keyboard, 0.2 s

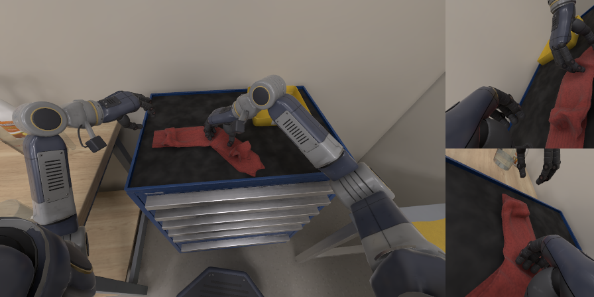R -10 443 410, -3 100 1, -90 -3 44, 54, tips 15 11 124, 21 80 126, 4 80 126, -12 80 122, -28 81 109. L -237 372 426, 15 88 45, -65 43 -63, 36, tips 15 -21 124, 21 -73 125, 4 -73 126, -13 -73 122, -28 -75 109. Base. Head 7 50. Camera 662, 0 77 64, 100 0 0

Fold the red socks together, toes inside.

R> a1 f1 x9 thumb 0 1 0 index 0 -2 0 middle 0 -2 0 ring 0 -2 0 little 0 -2 0 L> x1
